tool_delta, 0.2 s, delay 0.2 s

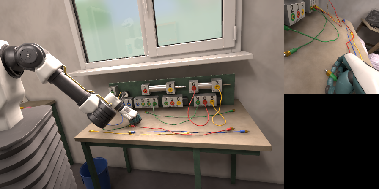R -110 482 962, 14 96 24, 86 0 -50, 5, tips 18 31 106, 19 59 108, 7 43 74, -10 40 66, -21 39 60. Base. Camera 478, -4 29 96, 99 14 0

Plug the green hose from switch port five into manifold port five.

R500500500500500500495t501514494i502487494m500500495r500500495l501501495
